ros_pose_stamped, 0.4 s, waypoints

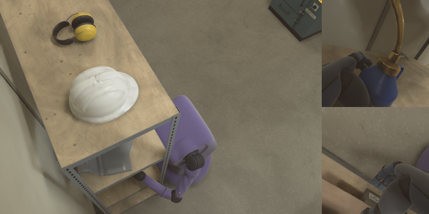R 249 -509 334, 90 -5 -44, -43 13 -89, 49, tips 17 8 106, 26 73 106, 7 73 106. L 555 -58 702, -25 -88 -41, -96 28 -1, 83, tips 17 27 94, 26 -108 96, 7 -108 96. Camera 702 576 2762, -26 -38 -89, -88 48 5
right_pose: {position: {x: 0.2486, y: -0.5089, z: 0.3344}, orientation: {x: -0.550, y: 0.647, z: -0.364, w: 0.383}}
right_gripper: {position: 0.0494}
right_thumb: {thumb_x: 0.0167, thumb_y: 0.0076, thumb_z: 0.1057}
right_index: {index_x: 0.0263, index_y: 0.0726, index_z: 0.1063}
right_middle: {middle_x: 0.0072, middle_y: 0.0726, middle_z: 0.1063}
left_pose: {position: {x: 0.5548, y: -0.0577, z: 0.7021}, orientation: {x: 0.501, y: -0.673, z: 0.329, w: 0.433}}
left_gripper: {position: 0.0826}
left_thumb: {thumb_x: 0.0169, thumb_y: 0.0272, thumb_z: 0.0940}
left_index: {index_x: 0.0263, index_y: -0.1083, index_z: 0.0958}
left_middle: {middle_x: 0.0072, middle_y: -0.1083, middle_z: 0.0958}

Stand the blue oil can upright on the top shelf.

right_pose: {position: {x: 0.2486, y: -0.5088, z: 0.3346}, orientation: {x: -0.550, y: 0.647, z: -0.364, w: 0.383}}
right_gripper: {position: 0.0499}
right_thumb: {thumb_x: 0.0168, thumb_y: 0.0073, thumb_z: 0.1057}
right_index: {index_x: 0.0263, index_y: 0.0731, index_z: 0.1057}
right_middle: {middle_x: 0.0072, middle_y: 0.0731, middle_z: 0.1057}
left_pose: {position: {x: 0.5543, y: -0.0615, z: 0.7005}, orientation: {x: 0.503, y: -0.672, z: 0.330, w: 0.433}}
left_thumb: {thumb_x: 0.0169, thumb_y: 0.0222, thumb_z: 0.0980}
left_index: {index_x: 0.0263, index_y: -0.1033, index_z: 0.0998}
left_middle: {middle_x: 0.0072, middle_y: -0.1033, middle_z: 0.0998}
